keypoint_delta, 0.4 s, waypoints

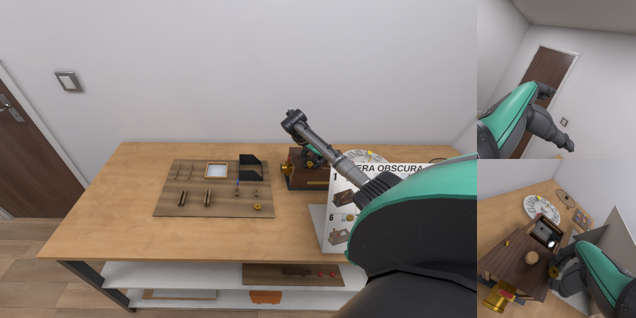R 278 522 566, 0 100 0, 100 0 4, 17, tips 14 27 124, 25 60 125, 6 59 124, -11 42 56, -22 42 51. L -586 -15 16, 27 15 95, 85 44 -31, 96, tips 15 12 123, 21 -106 124, 4 -106 125, -13 -107 122, -28 -104 102. Base. Head -30 41. Camera 666, 0 66 75, 100 0 0

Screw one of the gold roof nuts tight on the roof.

R498500500515500503485501492t504511497i498492498m500497498r500501500l500500500 L501500500 B500500500 E501499
